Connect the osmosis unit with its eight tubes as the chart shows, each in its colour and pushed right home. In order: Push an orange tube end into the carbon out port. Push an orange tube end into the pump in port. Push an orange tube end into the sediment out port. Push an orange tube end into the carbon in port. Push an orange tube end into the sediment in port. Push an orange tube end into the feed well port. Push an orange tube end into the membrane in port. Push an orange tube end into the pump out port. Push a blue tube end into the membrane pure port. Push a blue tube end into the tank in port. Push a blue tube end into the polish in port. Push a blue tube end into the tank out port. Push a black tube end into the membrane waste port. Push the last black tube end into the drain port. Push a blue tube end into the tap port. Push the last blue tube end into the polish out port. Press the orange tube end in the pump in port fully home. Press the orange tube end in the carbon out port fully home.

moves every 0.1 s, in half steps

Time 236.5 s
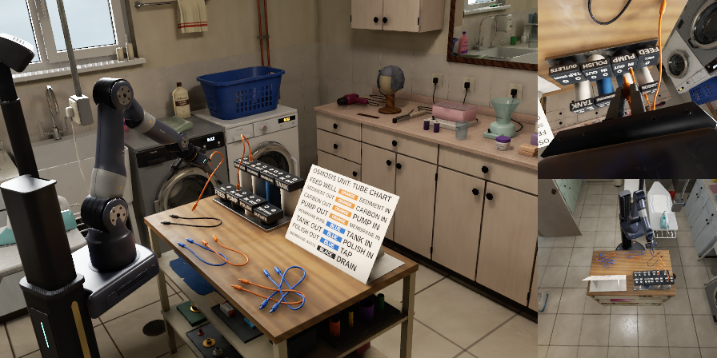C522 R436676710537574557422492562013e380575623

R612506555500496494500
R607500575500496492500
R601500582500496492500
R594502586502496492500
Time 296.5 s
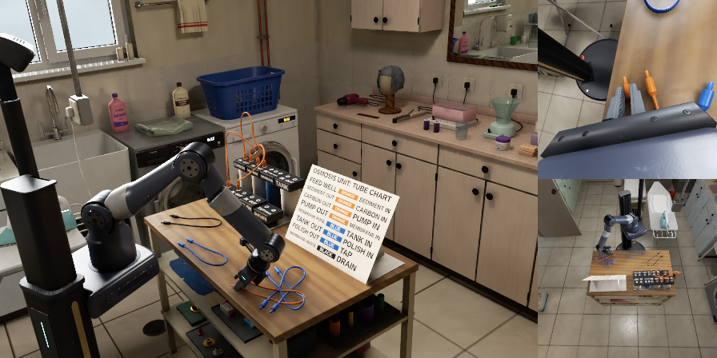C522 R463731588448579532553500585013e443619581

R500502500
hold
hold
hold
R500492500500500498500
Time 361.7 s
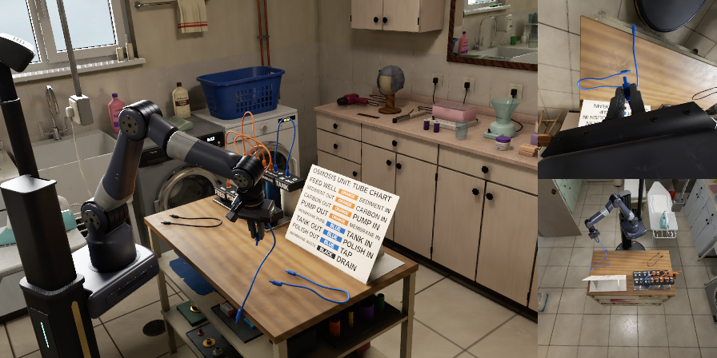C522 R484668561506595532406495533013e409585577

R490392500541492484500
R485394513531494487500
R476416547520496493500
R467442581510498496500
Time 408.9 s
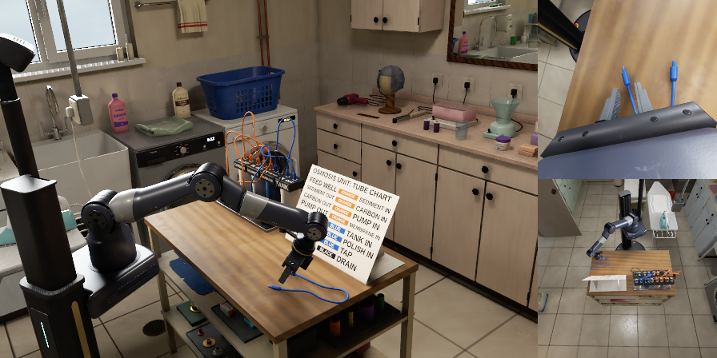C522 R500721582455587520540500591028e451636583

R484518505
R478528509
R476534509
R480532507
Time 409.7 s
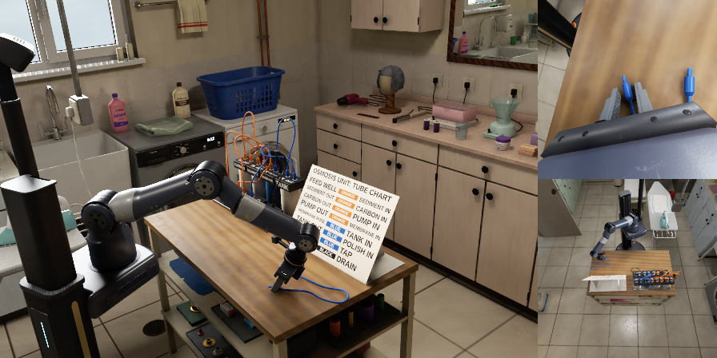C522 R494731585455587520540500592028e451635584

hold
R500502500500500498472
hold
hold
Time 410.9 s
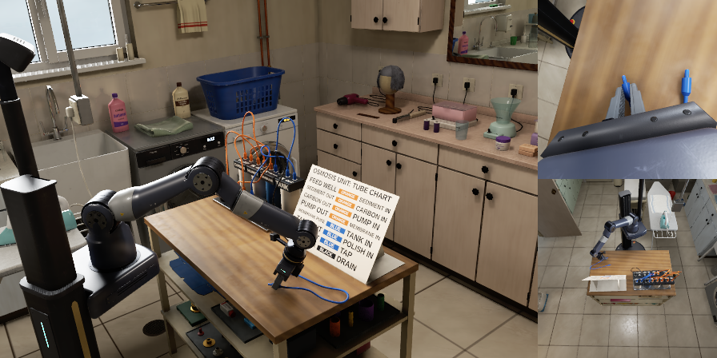C522 R494728585458589519539499592012e450631585

R499434514499492476500
R491414528498488464500
R482404543498486456500
R472400557498484452500
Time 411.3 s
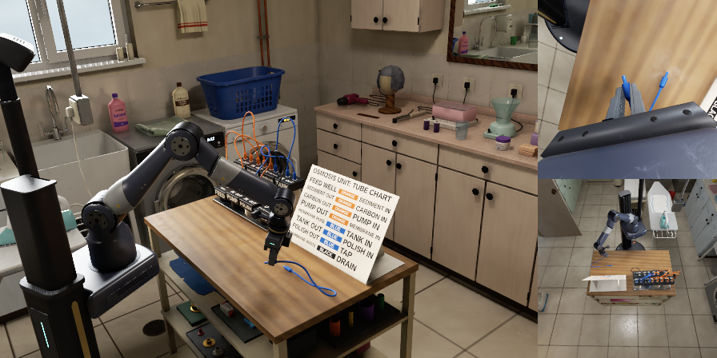C522 R492711591480597515530491595012e436605590

R465406561496482452500
R461408566496482452500
R459410568498484450500
R455410572498482448500
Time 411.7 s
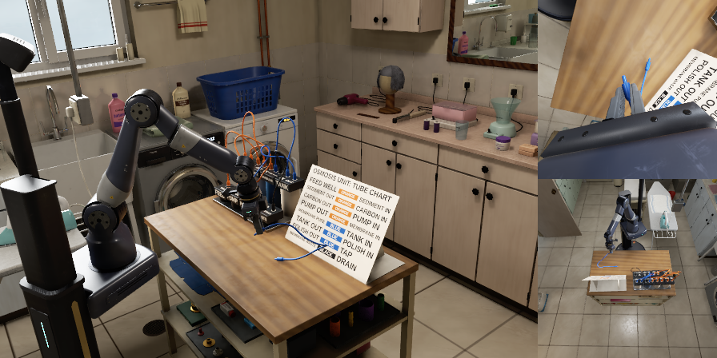C522 R483688607521597512510486598012e409582598

R453412572498482448500
R451416574498482448500
R449420576498482450500
R453434570498486458500
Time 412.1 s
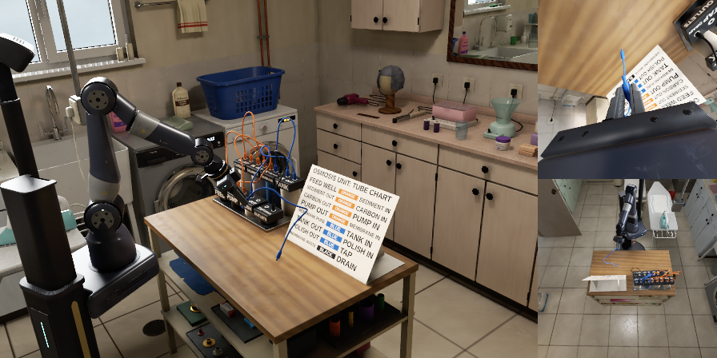C522 R472670623554583515491488599012e378571601

R457444564500488464500
R459450564499488468500
R455452574499490474500
R450452584499492478500
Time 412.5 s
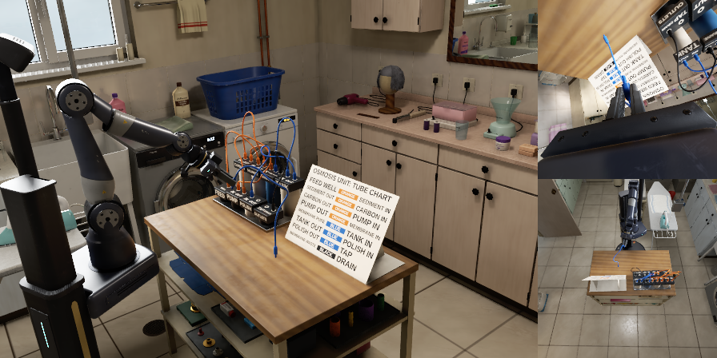C522 R462658639570569519481493598012e361571596

R446456592501494486500
R442460600500496492500
R442472604500498494500
R442484606500498494500
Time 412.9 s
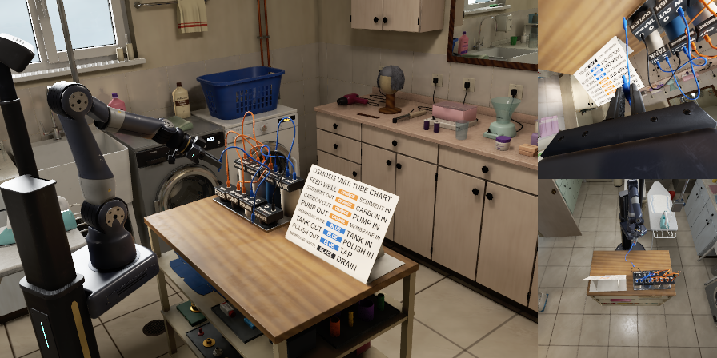C522 R450650661575563521478494597012e359571592

R442500606500498496500
R442518604500498496500
R448546592498498494500
R457574580498498494500
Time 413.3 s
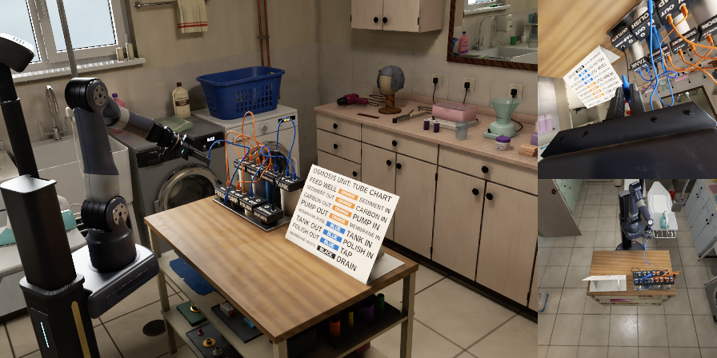C522 R438655682577559522476496597012e367571604

R482594553500498494500
R509604524500498494500
R546594500500498494500
R579576487500498496500
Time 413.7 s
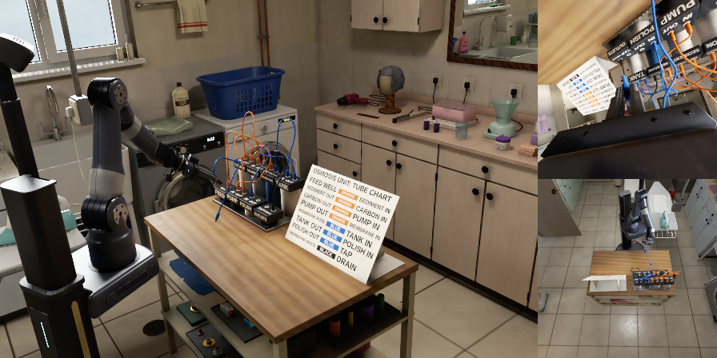C522 R443675687580556523474497597012e375575625

R592568496500498496500
R595570516500498494500
R590574538500498492500
R584574552500498492500
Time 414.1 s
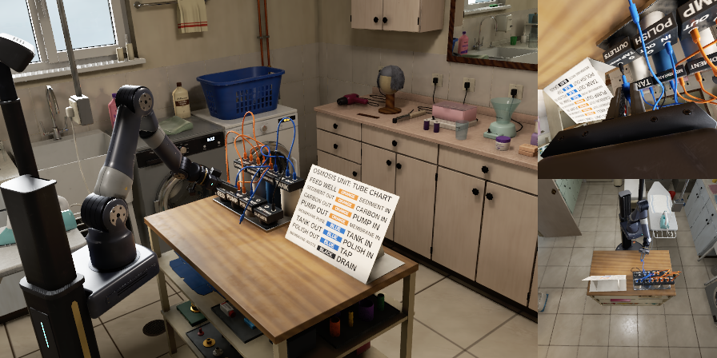C522 R462691692581553524472499596012e391585641

R588570558500498492500
R592560554500498494500
R588546542500498494500
R581534531
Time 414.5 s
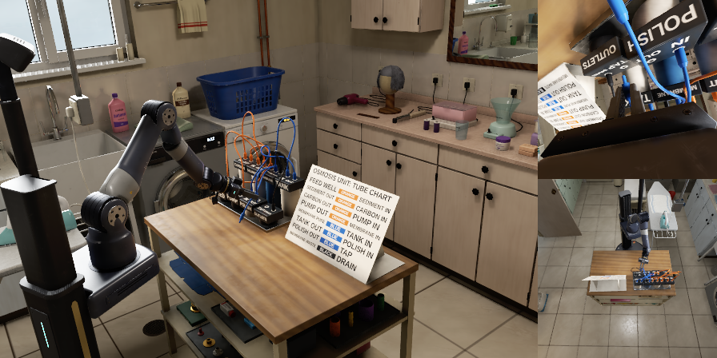C522 R479702702583550525471500596012e405601653

R557522518
R534514509
R514506503
R504502500
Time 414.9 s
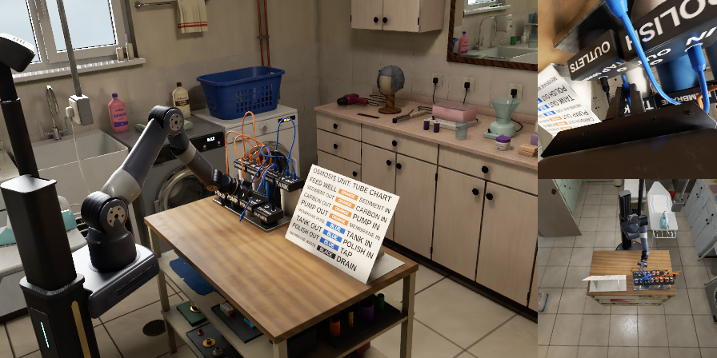C522 R488706705583549525471500596012e410607655

hold
hold
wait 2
R502504500500500496500
R502508500500500494500
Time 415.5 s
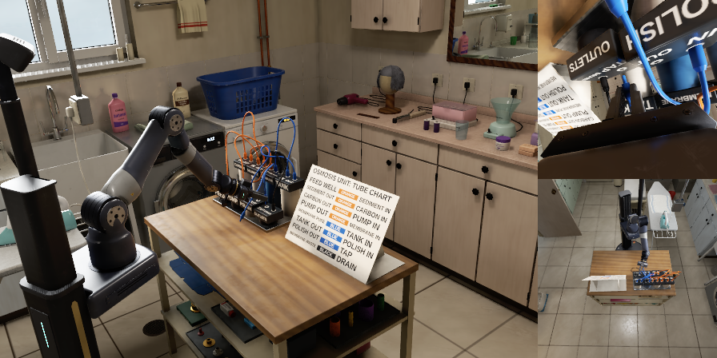C522 R488706705584547525471500596012e410607655

R502510500502500494500
R502510500502500494500
hold
hold
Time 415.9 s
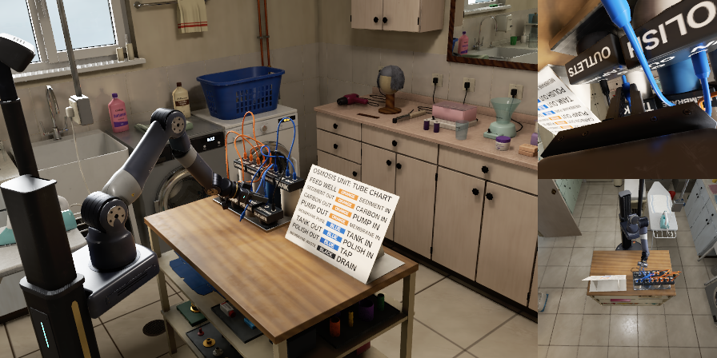C522 R488707706586545526471500596012e411609657

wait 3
R502504500
R502508498500500502500
R500510498
R500512498
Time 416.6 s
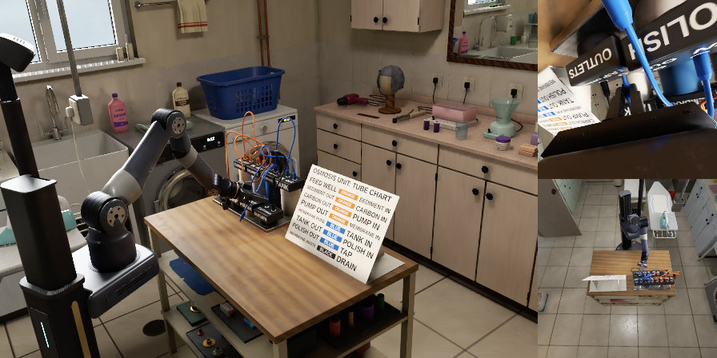C522 R489708705585545526471500596012e412610657

R500512500
R500508500
hold
hold
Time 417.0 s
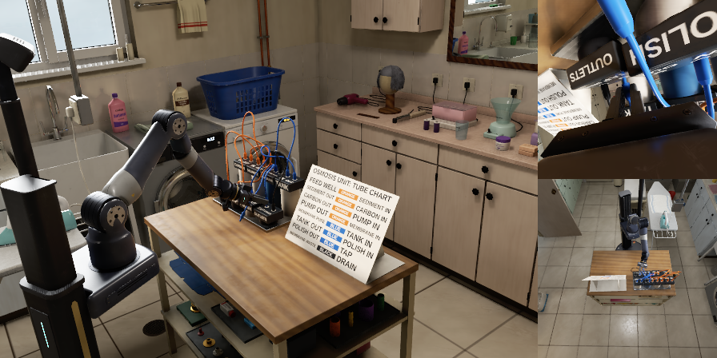C522 R489709706585545526471500596012e412611657

R500514498
R500522498
R500524500498500500500
R500526500
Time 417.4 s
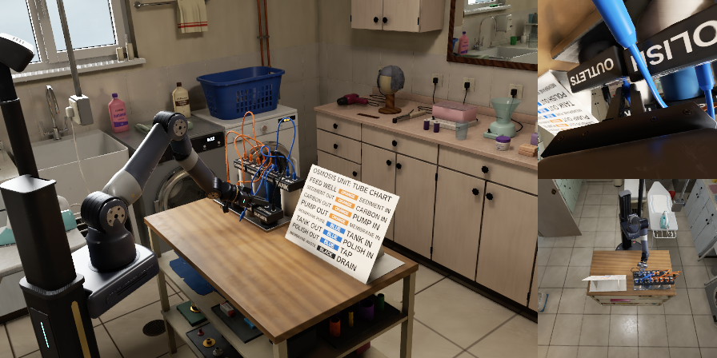C522 R489711706586543526471501596012e413613658

hold
hold
R500516498
R502504498
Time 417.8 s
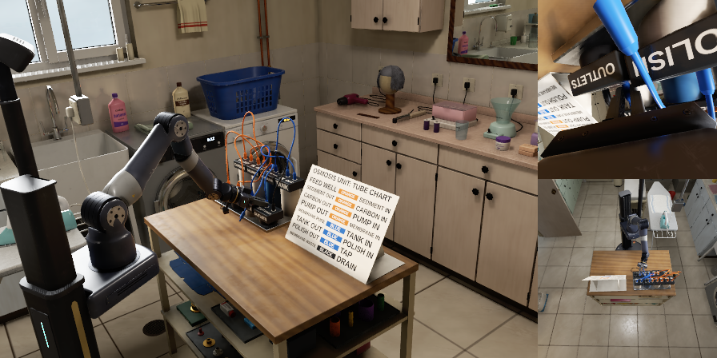C522 R489712706586544526471501596013e413613659

R502500498
R502498498
hold
hold
R500498500500500500516
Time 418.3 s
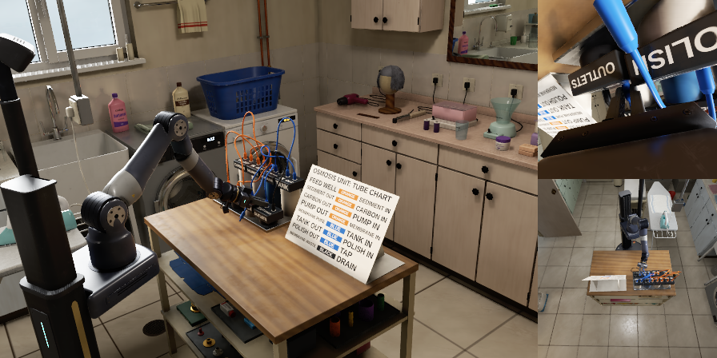C522 R489712706585546526471501596012e413613658

hold
hold
R500502498
hold
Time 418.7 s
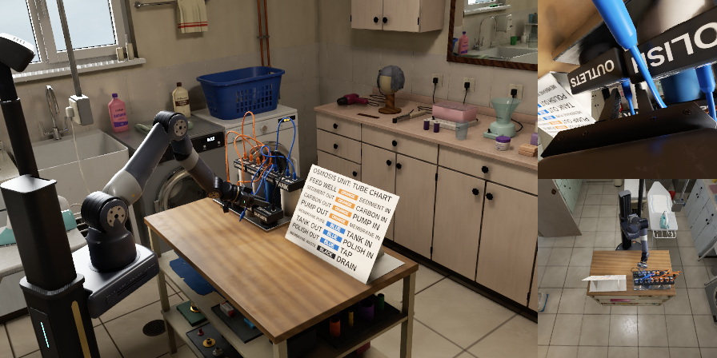C522 R489712706585546526471501596028e413612658

hold
R494500498
R486498495
R470490491
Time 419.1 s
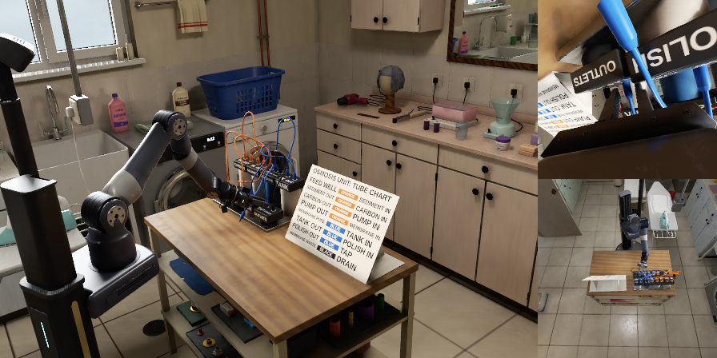C522 R487711705585546526471501596028e412612658

R451480484
R431472479500500504500
R417468476497502512500
R407470472493502520500
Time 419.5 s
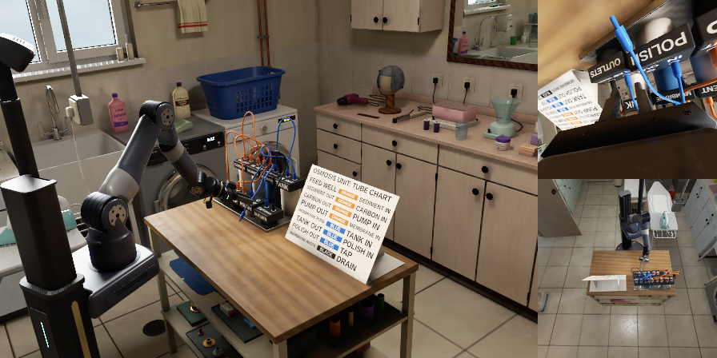C522 R471705700582551525471500596028e403602655

R401474472491500526500
R399476474491500530500
R401480476491500530500
R415484478493500526500
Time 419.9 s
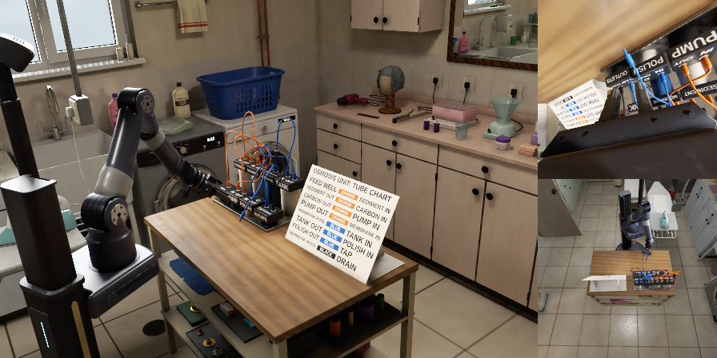C522 R449699695570568521471501596028e390588646

R443490486495500518500
R468496493495500512500
R486500497
hold
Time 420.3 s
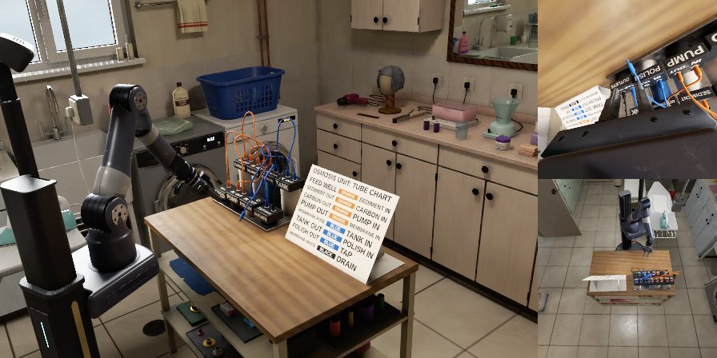C522 R443698693565573519471501596028e385584642

hold
R502502500
hold
hold
R502502500
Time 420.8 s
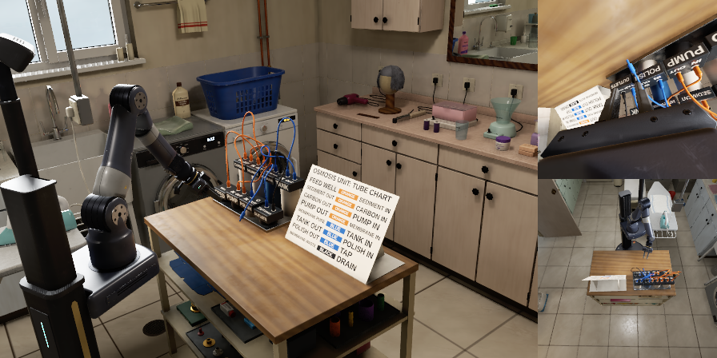C522 R443698693565573519471501596028e386584642

hold
hold
hold
R510498508498494506500
R521494517495488512500
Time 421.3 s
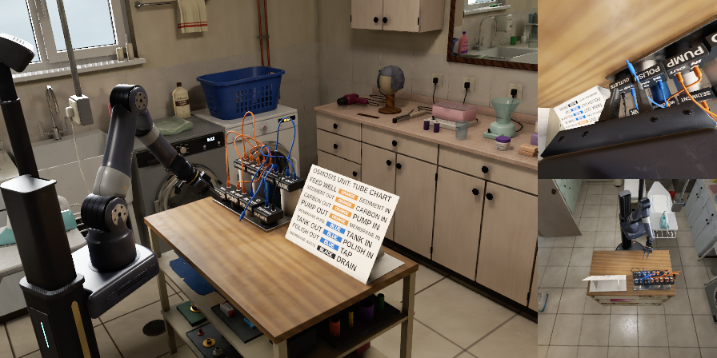C522 R444698694564575520469501595028e386584641

R531488523495484516500
R537484530493482518500
R541482532493480520500
R541486530491478522500
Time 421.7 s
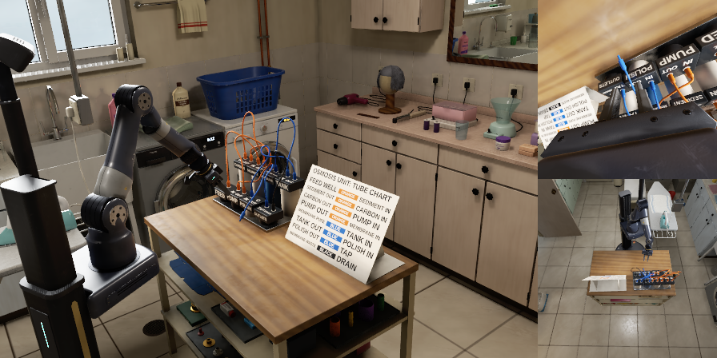C522 R452694700550583523457501590028e391584639

R541492528491476522500
R541494528491474524500
R539504520491472528500
R532530499489466534500
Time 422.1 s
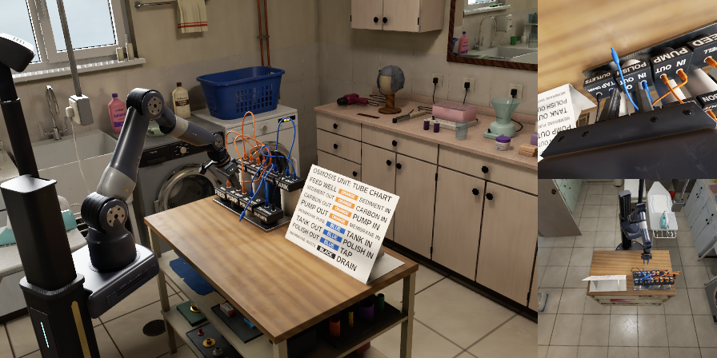C522 R461693706529593524441498581028e400589640

R521556483486462535500
R505572474489466530500
R495572476491474524500
R495554484495486514500
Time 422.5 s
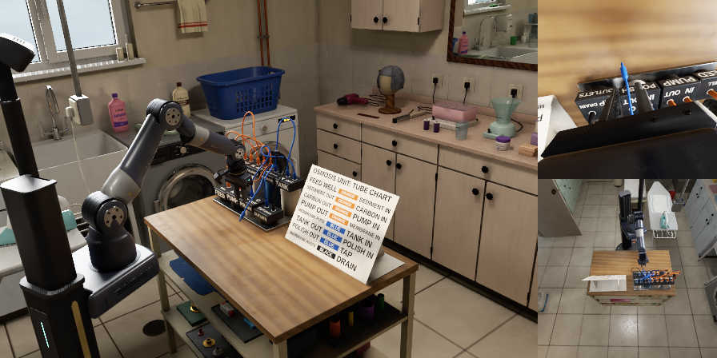C522 R463707701501598519425488565028e413600644

R498532492
R500514498
hold
hold
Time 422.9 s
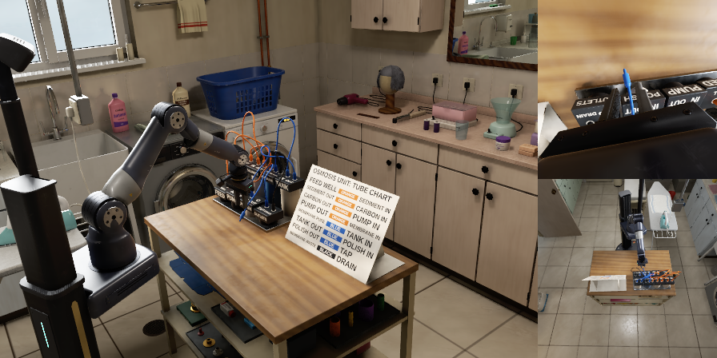C522 R463711701499598519424487564028e415602645

hold
hold
R498500498
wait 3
R498512500
